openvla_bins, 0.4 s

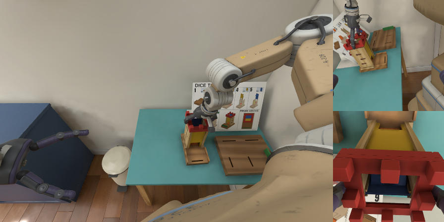R 151 48 624, -3 40 92, -100 6 -6, 97, tips 0 -57 147, 0 56 147. L -226 123 332, 88 16 44, 10 85 -51, 126, tips 0 75 146, 0 -74 147. Base. Camera 692, 0 -69 -72

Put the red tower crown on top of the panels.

128 129 129 128 128 128 165 128 128 128 128 128 128 128 128 128 128 128 128 255 128 128 128 128 128 128 128 128 128
